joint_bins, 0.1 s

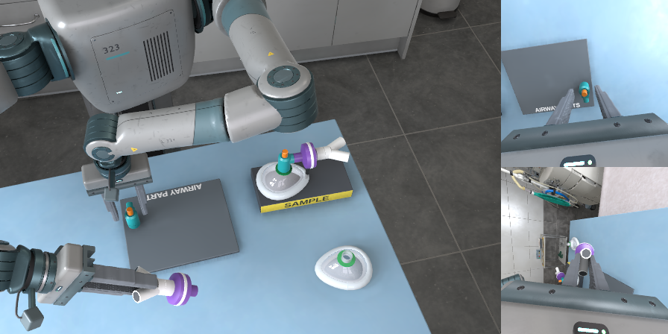R joints 102 65 -95 110 -55 45 -126, 615 -204 213, 28 77 -58, -20 -54 -82, 21. L joints 102 -7 -95 111 98 -79 -77, 367 -160 65, 0 -1 -100, -24 -97 1, 52. Torso joints 674. Camera 1058 -241 1145, -50 28 -82, 49 87 0

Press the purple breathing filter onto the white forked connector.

128 128 128 128 128 128 128 0 126 128 125 129 125 129 129 103 128
